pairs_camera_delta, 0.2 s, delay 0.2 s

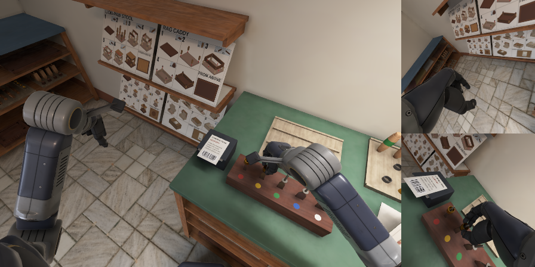R 208 105 592, -1 64 77, 13 -76 63, 13, tips 16 33 124, 23 62 125, 6 59 125, -10 43 56, -22 41 51. L -290 13 575, 0 65 76, 38 70 -60, 17, tips 15 -25 125, 15 -69 126, 6 -43 74, -10 -41 66, -21 -39 59. Base. Camera 649, 0 -65 -76

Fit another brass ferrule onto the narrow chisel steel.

R: position x=+0 y=+6 z=+5 rotation rx=+0.0 ry=+0.0 rz=+0.0 grip=+10 thumb thumb_x=+0 thumb_y=-6 thumb_z=+0 index index_x=+0 index_y=+5 index_z=+0 middle middle_x=+0 middle_y=+5 middle_z=+0 ring ring_x=+0 ring_y=+0 ring_z=+0 little little_x=+1 little_y=-1 little_z=+1 | L: position x=+0 y=+0 z=+0 grip=-1 thumb thumb_x=+0 thumb_y=+1 thumb_z=+0 index index_x=+0 index_y=+0 index_z=+0 middle middle_x=+0 middle_y=+0 middle_z=+0 ring ring_x=+0 ring_y=+0 ring_z=+0 little little_x=+0 little_y=+0 little_z=+0 | base forward=+0 left=+0 turn_left=+0.0
